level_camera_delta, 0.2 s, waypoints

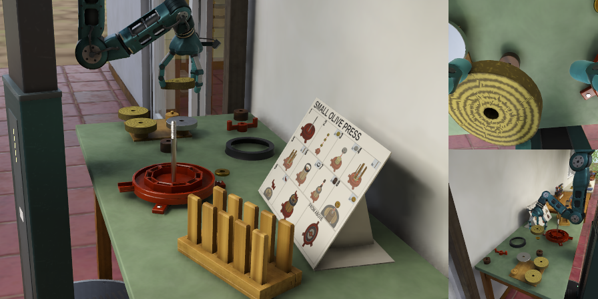R -106 490 1891, -3 100 3, -35 2 -94, 109, tips 0 -64 153, 52 30 153, -57 33 153. Base. Camera 723, 1 35 94, 100 -3 0

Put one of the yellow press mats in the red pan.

R501490411500536500486t500505500i500500500m504494501 B500500500
